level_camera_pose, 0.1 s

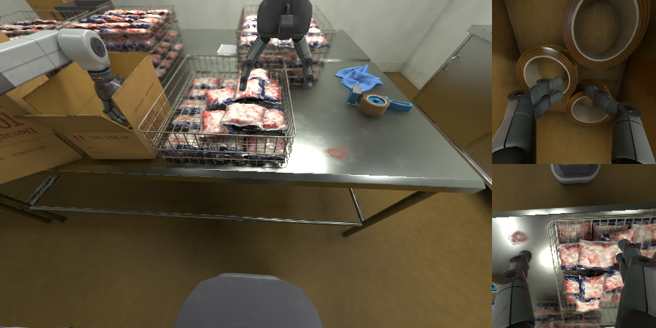R 65 192 372, 0 100 0, -100 0 6, 126, tips 0 -75 146, 12 74 147, -12 74 147. L -458 401 511, -5 100 -9, 100 4 -5, 33, tips 0 26 145, 12 -24 147, -12 -24 147. Camera 484, -1 80 59, 100 1 0
R516548343500600500400500506126t500500500i500500500m500500500 L386600378495600491600504495033t500500500i500500500m500500500

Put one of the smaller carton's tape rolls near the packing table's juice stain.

Rt500503500i500498500m500498500 L386601378495600491600504495029t500497500i500503500m500503500
